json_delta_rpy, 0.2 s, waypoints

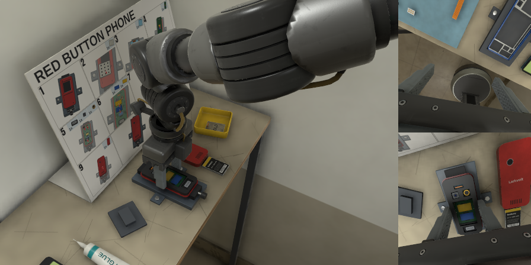R 562 -283 39, 0 0 -100, -24 -97 0, 49. L 570 225 117, 0 0 -100, 0 -100 0, 110. Base. Camera 386 209 654, 17 -71 -69, -96 -26 4

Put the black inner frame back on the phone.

{"right": {"position": {"x": 0.2, "y": 0.0, "z": 1.8}, "rotation": {"roll": 0.2, "pitch": 0.6, "yaw": 0.2}, "grip": 0.37}, "left": {"position": {"x": 0.2, "y": 0.6, "z": -0.4}}, "base": {"forward": 0.2, "left": 0.0, "turn_left": 0.0}}
